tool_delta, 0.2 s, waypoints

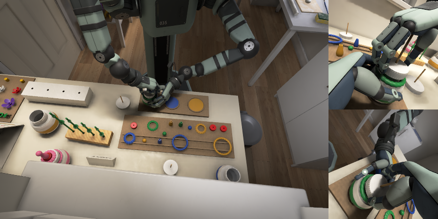R -53 641 429, 0 100 0, 99 0 13, 48, tips 11 9 104, 21 69 106, 6 70 105, -8 36 47. L -51 676 428, -95 31 -5, -5 0 100, 67, tips 12 0 105, 18 -79 107, 4 -80 106, -10 -80 103. Base. Camera 1478, 2 88 47, 100 -2 0

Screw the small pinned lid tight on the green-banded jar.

R499500500500500501504t501498500i500502500m500501500r500500500 L499499501502499499503t500502501i500499500m500498500r500497500 B500499501
